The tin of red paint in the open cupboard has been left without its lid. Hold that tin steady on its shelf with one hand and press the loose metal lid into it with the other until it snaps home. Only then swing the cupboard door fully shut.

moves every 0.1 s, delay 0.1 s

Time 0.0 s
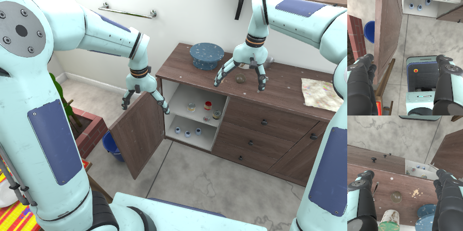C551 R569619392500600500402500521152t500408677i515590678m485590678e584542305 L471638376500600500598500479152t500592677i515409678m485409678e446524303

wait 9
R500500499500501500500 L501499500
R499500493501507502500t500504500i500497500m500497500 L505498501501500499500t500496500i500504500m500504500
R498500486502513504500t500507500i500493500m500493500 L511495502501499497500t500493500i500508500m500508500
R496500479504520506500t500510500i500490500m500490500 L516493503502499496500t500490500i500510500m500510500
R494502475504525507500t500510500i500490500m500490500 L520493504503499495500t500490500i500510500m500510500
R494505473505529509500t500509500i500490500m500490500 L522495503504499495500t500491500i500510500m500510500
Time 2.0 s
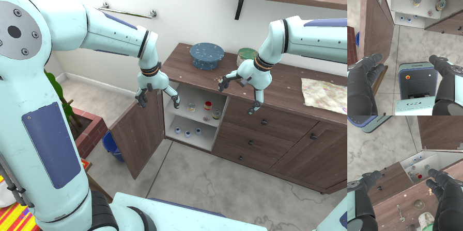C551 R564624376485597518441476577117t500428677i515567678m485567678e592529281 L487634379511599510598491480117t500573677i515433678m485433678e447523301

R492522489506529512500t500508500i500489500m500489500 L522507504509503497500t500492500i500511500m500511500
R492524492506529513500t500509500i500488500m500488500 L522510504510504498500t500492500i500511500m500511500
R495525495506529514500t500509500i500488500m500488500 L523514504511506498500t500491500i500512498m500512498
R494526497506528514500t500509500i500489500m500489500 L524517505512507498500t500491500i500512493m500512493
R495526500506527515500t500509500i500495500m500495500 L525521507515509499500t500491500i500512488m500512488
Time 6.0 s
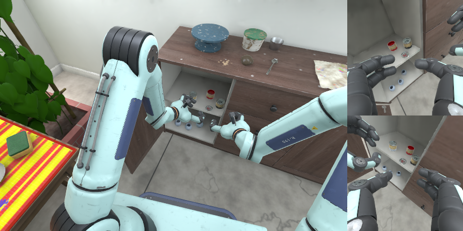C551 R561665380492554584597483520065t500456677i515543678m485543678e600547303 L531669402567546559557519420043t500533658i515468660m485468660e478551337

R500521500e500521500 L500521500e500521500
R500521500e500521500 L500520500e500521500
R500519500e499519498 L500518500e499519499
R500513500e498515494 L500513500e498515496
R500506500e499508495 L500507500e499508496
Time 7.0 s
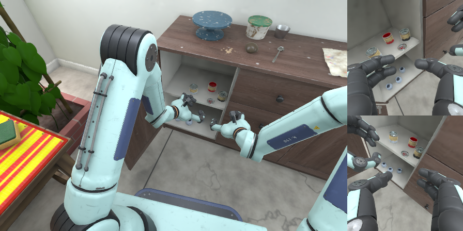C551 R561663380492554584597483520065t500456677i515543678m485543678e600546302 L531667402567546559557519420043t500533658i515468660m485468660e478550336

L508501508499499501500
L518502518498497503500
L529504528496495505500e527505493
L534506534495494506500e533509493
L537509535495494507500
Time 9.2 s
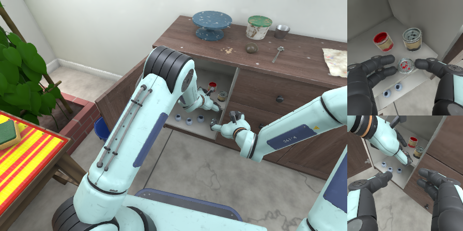C551 R561663380492554584596483520065t500456677i515543678m485543678e600546302 L554677425551561561565519427043t500533658i515468660m485468659e499563336

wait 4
Lt500498500
Lt500495500i500504500m500504500
L499501500t500494500i500507500m500505500
Li500505500
Lt500497500i500505500m500505500
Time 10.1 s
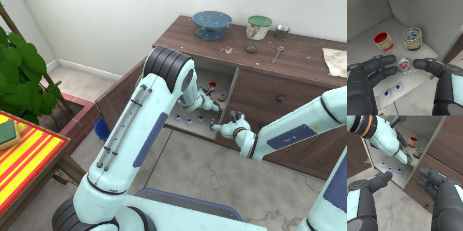C551 R561663380492554584596483520065t500456677i515543678m485543678e600546302 L554677425551561561565519427035t500529658i515472660m485470660e499562335

Lt500502500i500504500m500501500
Lt500500499i500501500m500503499
Lt500496498i500503499m500505498
Lt500491496i500506497m500509496
Lm500509497
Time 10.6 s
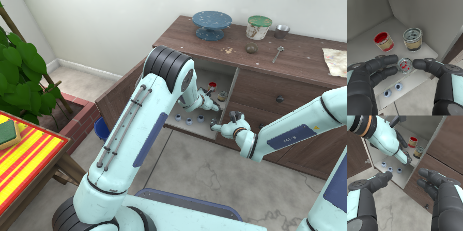C551 R561664380492554584596483520065t500456677i515543678m485543678e600546302 L554677425551561561565519426032t500528658i515476659m485471660e499562335

Lm500510497
Lt500492497i500502500m500511497
hold
Lt500491496i500501500m500512496
hold
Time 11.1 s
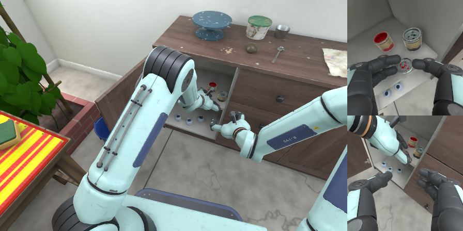C551 R561663380492554584596483520065t500456677i515543678m485543678e600546302 L554677425551561561565519427029t500527658i515482657m485470660e499562335

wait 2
L500501500
hold
L500499500
L500497500t500491496i500502500m500513496
L500494501
L500492501t500495498i500499501m500511496
L500491500t500497499i500496502m500510497
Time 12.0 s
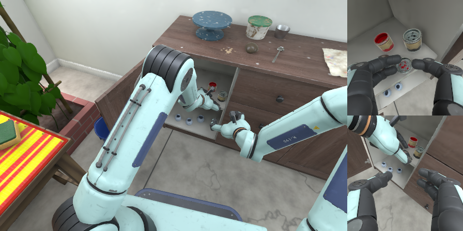C551 R561663380492554584596483520065t500456677i515543678m485543678e600546302 L554676425551561561565519427027t500526658i515483657m485469662e498561335

L500491499
L500493500i500498501
hold
hold
hold
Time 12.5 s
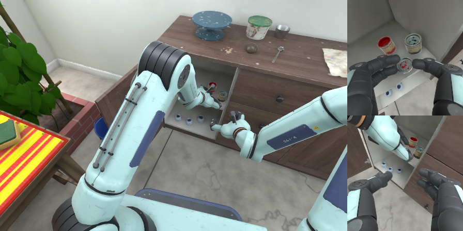C551 R561664380492554584596483520065t500456677i515543678m485543678e600546302 L554672425551561561565519426030t500527659i515480659m485471662e496559334

L497490503501502500500
R499499501 L495481506502505500500
R493497504500502498500 L494479509503508499500t500495498
R487494510500503497500 L496484511504510498500e470499515
R480491517500505495500 L498489512504512496500e470506519
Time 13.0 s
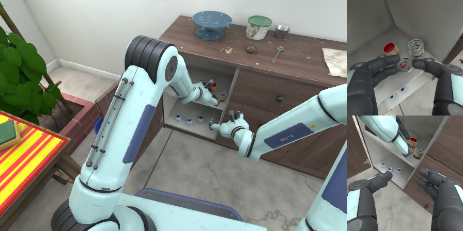C551 R559663381494554584597482519065t500456677i515543678m485543678e598546303 L552666428556558559559521422030t500527659i515480659m485471661e489556336

R476488523500507494500 L500493512504513496500e469511521
R472487530501507493500 L500497514503512496500
R473487535501507492500 L502497515503512496500
R477490542500507492500 L504499517502512496500m500509496
R482491547501505493500 L505499520501512497500
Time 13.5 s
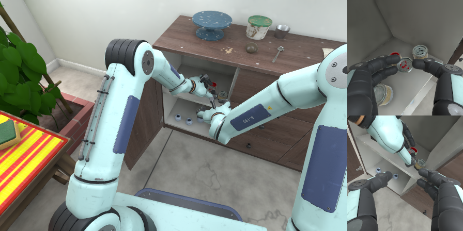C551 R547657396510553584595470508065t500456677i515543678m485543678e579544309 L553663434571551548543523413030t500527659i515480659m485471661e475562346

R490495546501503494500 L507500523499511498500t500494497i500501500
R497497541501502495500 L510499525498510500500t500495498i500499500m500508497
R501499533502501497500 L510498524497508502500
R503500524502500498500 L510497522497505504500
R503501514 L507497515498502503500
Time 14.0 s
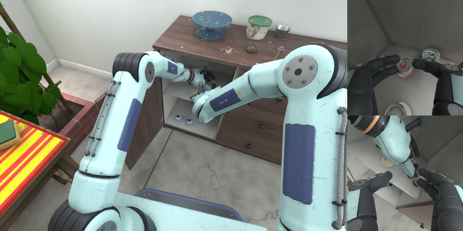C551 R543655417518550584593462503065t500456677i515543678m485543678e567549316 L557662446578552534527520406030t500528659i515480659m485471661e473576354

L504498507499500502500
R500500501 L501499502
L501500500500499500500
hold
hold
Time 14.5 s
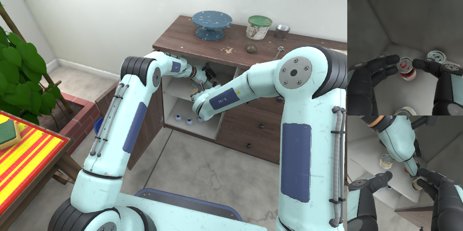C551 R544655419518550585592462503065t500456677i515543678m485543678e566551317 L559662449577554533526519405030t500528659i515479659m485471661e478579355

L499502500500500501500
L499505500500500502500
L500507501499500503500
L501508501499500503500
L501508500499500503500
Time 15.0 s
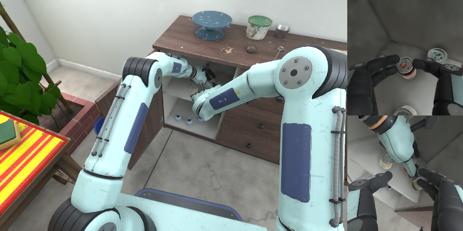C551 R544655419518550585592462503065t500456677i515543678m485543678e566551317 L559664449576557532526519405030t500528659i515479659m485471661e479580355

L500507500
L500505500
L500504500500500501500t500496498i500501500m500506498
L500502500t500499499i500501500m500502499
Lt500501500i500499500m500499500
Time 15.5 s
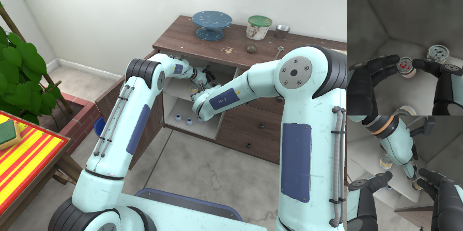C551 R544655419518550585592462503065t500456677i515543678m485543678e566551317 L559667449574559532525520405030t500528659i515480659m485471661e481582355

hold
Lt500501500i500498500m500498500
Lt500502500i500498500
Lt500504500i500494500m500496500
Lt500504500i500492501
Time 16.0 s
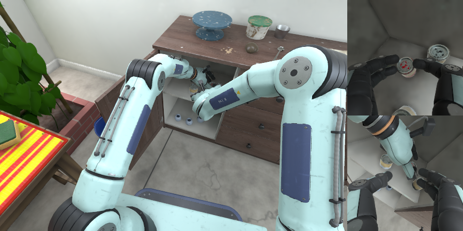C551 R544655419518550585592462503065t500456677i515543678m485543678e566551317 L559667449574559532525520405034t500529659i515478659m485469661e481582355

Li500493501m500499499
Li500495501m500501499
Lm500502499
Lt500500499
R501500501
R503501505500499499500
R506502511501498498500
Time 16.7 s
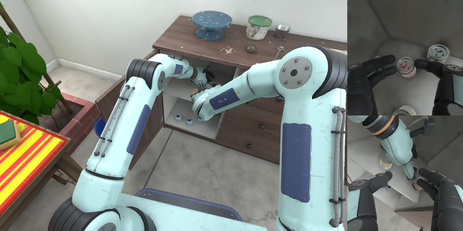C551 R544655420518550585592462503065t500456677i515543678m485543678e566551317 L559667450574559532525520405041t500533658i515469660m485468660e481582355

R509503517501498497500 L500497501500500499500
R511504520501498497500 L500495501501501498500t500498500i500502500m500502500
R512504524 L502494501503502499500t500495500i500505500m500506500
R513505526501499500500 L504496501505503500500t500491500i500508500m500509500
R513506527501500503500 L505497502506504501500t500489500i500510500m500511500
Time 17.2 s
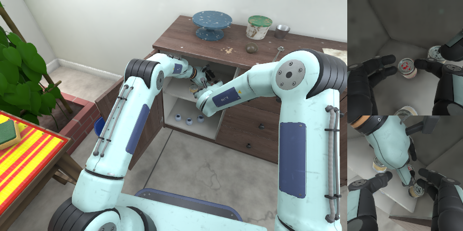C551 R549657428518548586591458505065t500456677i515543678m485543678e568555321 L559665450575558532524521405038t500531658i515471660m485470660e480582355

R513508527501501505500 L504499503505504501500t500491500i500505500m500505500
R511511526501501507500 Li500505500m500505500
R510514523500502509500 L501501500501501500500t500501500i500504500m500504500
R509518518500502508500 Lt500500501
R507521514500502507500 L500500500t500502500i500501500m500501500
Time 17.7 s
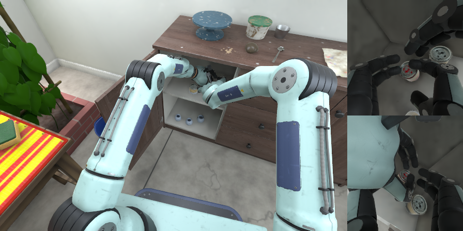C551 R555662442515549586594467503065t500456677i515543678m485543678e572564327 L561665451576557532519528406017t500520658i515480660m485481660e480583355

R506520511500501505500 Lt500497498i500503499m500503498
R504518508t500502500i500498500m500498500 Lt500498500i500501500m500501500
R504514505500500501500t500505500i500495500m500495500 Lt500497499i500502499m500503499
R503510503t500509500i500491500m500491500 Lt500500501i500499501m500499501
R502505501t500511500i500489500m500489500
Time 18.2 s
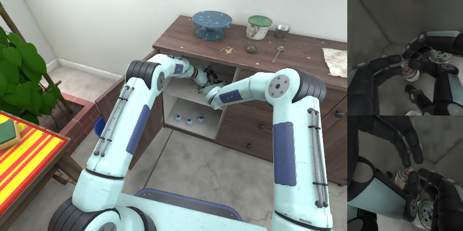C551 R558672448513550585596474501062t500457677i515541678m485541678e575574331 L561665451576556532519528406013t500519658i515483660m485484660e480583355

Rt500503500i500498500m500498500
R500500500t500505498i500496499m500497499
Rt500510497i500492498m500494498
Rt500513496i500489497m500491498
R500500500
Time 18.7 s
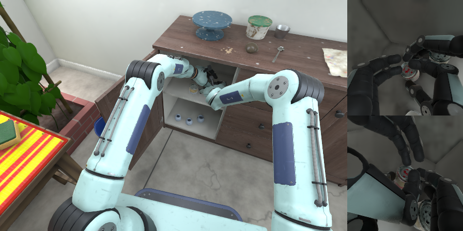C551 R558673448513550586597474501046t500465676i515536678m485532677e576575332 L561665451576556532519528406014t500519659i515483660m485483660e480583355

Rt500514497i500485497m500492499
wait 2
Rm500493498
hold
L500501500
L500504500
L500507500
L500509500
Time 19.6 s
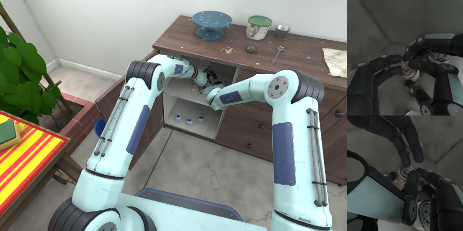C551 R558673448513550586596474501043t500467676i515535678m485530677e576575332 L561666451576556532519528406014t500519659i515483660m485483660e480584355

L500510499
L499513499
L499516499
L499519499
L498520499
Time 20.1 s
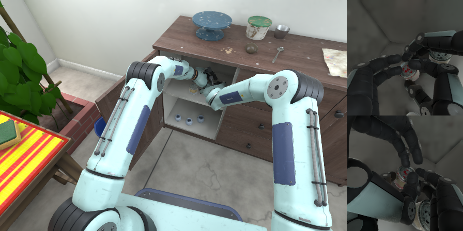C550 R558673448513550586596474501043t500467676i515535678m485530677e576575332 L561667451576556533519529406014t500518658i515483660m485482658e480585356

Lm500500503
hold
L498519499t500501502
Lm500501504
Rt500510498i500490498m500494499 L498517499t500504502i500498500m500498504
Rt500503499i500496499m500498499 L499507500t500505502
Rt500499500i500501500m500501500 L498495501t500505502m500497505
L493488505500498496500t500505501m500496504
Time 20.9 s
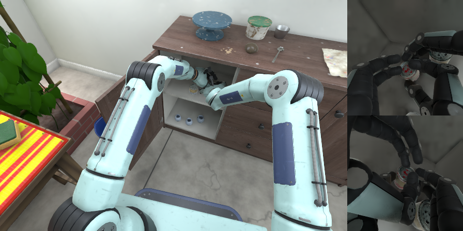C551 R558673448513550586596474501044t500466677i515535678m485530677e576575332 L561666451576556533519529406015t500519658i515481660m485482659e481584356

L486483509503495492500t500502501
L477482508505491489500t500499499m500500498
Rt500498500i500502500m500503500 L472480504506489489500t500498499
R498496496499498499500t500493500i500506500m500509500e504496498 L470480497504488493500m500501498
R495490492499496497500t500489500i500509500m500512501 L472483489502488496500m500500499
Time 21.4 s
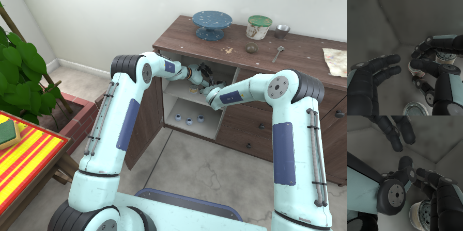C551 R558673448513550586597474501047t500464677i515537678m485531677e576575332 L552658454578544544533531411020t500522659i515481660m485480661e469577356

R493485489500495497500t500493500m500509501 L473484484501488498500
R488483482500494496500i500503500 L472486478499488500500
R483482474499493495500i500499500 L471485472497487503500
R478483465500492495500i500497500 L470484466496487504500
R477489457501492495500 L469484461494487505500
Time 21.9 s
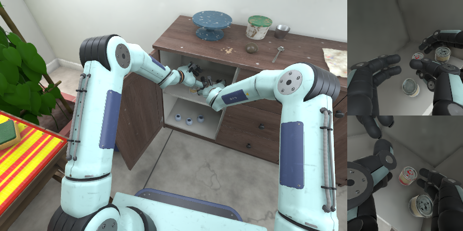C551 R553666440508550586594468510065t500456677i515545678m485542678e577566327 L537650445567543561553530421019t500522659i515481661m485480660e459559347

R478497451503493496500 L469482458492489506500
R481505449505493497500 L472478457490491507500
R488514448506493498500 L473476458489493508500t500497500i500503500m500503500
R497519448508493499500 L475473458489495508500t500499499i500502499m500502499
R505523451509493500500 L477471461489498507500t500496498i500504498m500504498
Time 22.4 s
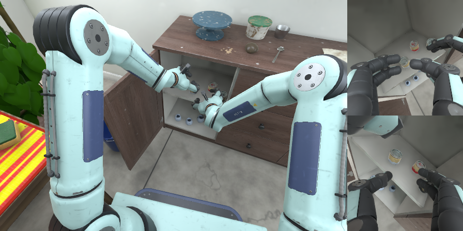C551 R543665415499545590589460520064t500456676i515543678m485542678e580560322 L521641423550558565564525428018t500521659i515481660m485480660e456536325

R512525457509494501500 L480471466490500506500t500498500i500501500m500502500
R516524463508494502500 L480470471491501506500t500499500i500502500m500502500
R520522467508494503500 L481470474491503506500t500501501i500500501m500500501e458493477
R523522469508494503500 L482469476491504506500t500500501
R527522469508495504500 L483468476491505505500
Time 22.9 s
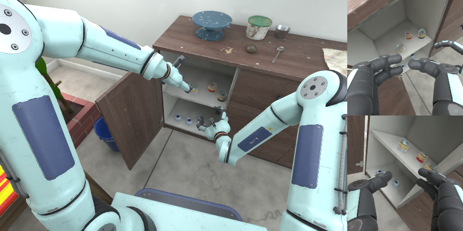C551 R548676394489531594588459524064t500456676i515542678m485542678e595574326 L510626405543572554562520424012t500519658i515484660m485484660e437527308

R533522467507495506500 L480465477490506505500t500499500
R538522465506494508500 L477463480490507505500
R542520465505494511500 L476464483491508505500
R541515467504495512500e543523477 L476467487492507504500
R536510472501496511500e530514479 L476471492492506503500
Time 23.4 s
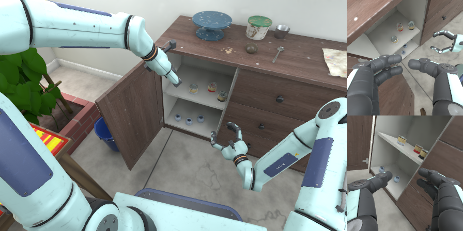C551 R565686377477518595590467528064t500456676i515542678m485542678e618593321 L499610392541583537552512415012t500518659i515484660m485483660e426524295

R527506480500497509500e522505483 L475475496493505502500
R517503488499499506500e513502489 L473478499494505502500
R509502495 L472480502494504501500
R503501499500500501500 L472483504495503501500
L471486506495503500500
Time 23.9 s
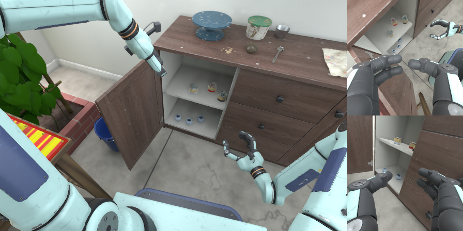C551 R577689367471514595592479532064t500456676i515542678m485542678e628596314 L487597389541588523543503410012t500518659i515484660m485483660e423524292

L469488507496503500500
L466491510496503499500
L464493512496503498500
L459497515496503497500
L455503518497504496500
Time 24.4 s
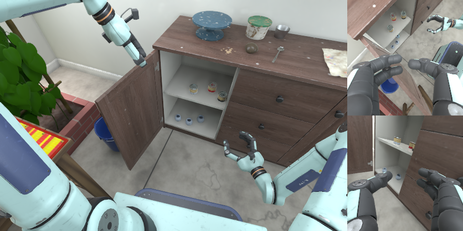C551 R577689367470514595592479532064t500456676i515542678m485542678e629596314 L470591393544589514538496408012t500518659i515484660m485483660e421526296

L451509520499504495500
L451517521500504494500
L454524520502504494500
L460533518503504495500
L471539512505505496500
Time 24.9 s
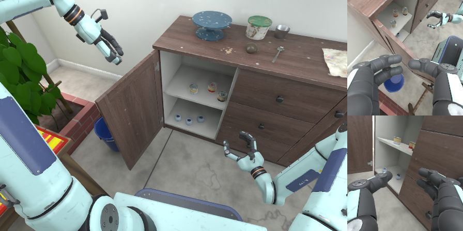C551 R577689367471514595592479532064t500456676i515542678m485542678e629596314 L446597402553585509531491405012t500518659i515484660m485483660e416533307

L488542503505506499500
L503541495505506502500
L514534489504505504500
L516525489503504505500
L512511493
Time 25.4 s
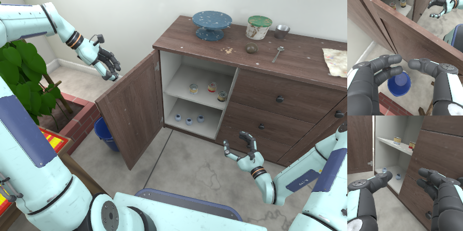C551 R577689367471514595592479532064t500456676i515542678m485542678e629596314 L441618403555583510521498402012t500518659i515484660m485483660e412536311

L504503497
hold
hold
L508500496
L518500493500498501500
